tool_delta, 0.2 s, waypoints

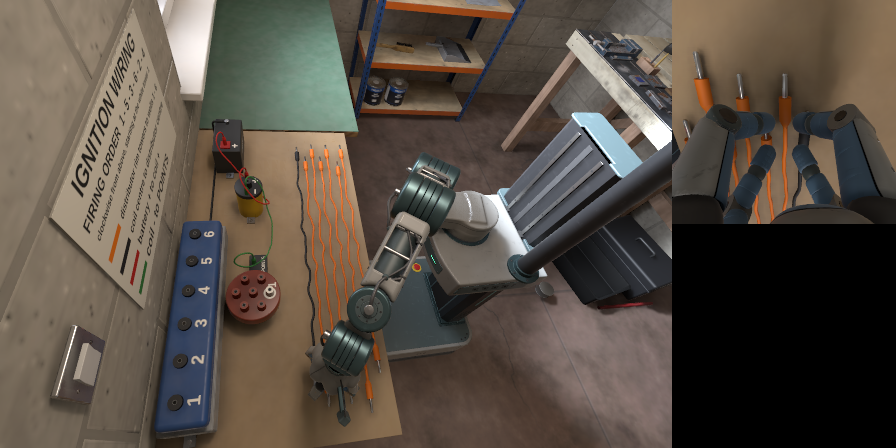R 99 838 138, 0 100 1, -78 0 62, 34, tips 0 -26 158, 26 0 157, 0 27 158, -26 0 157. Base. Camera 1715, 11 83 55, 99 -14 0

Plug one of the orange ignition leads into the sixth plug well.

R510490517500501499501t500500500i500500500m500500499r501500500 B500500500
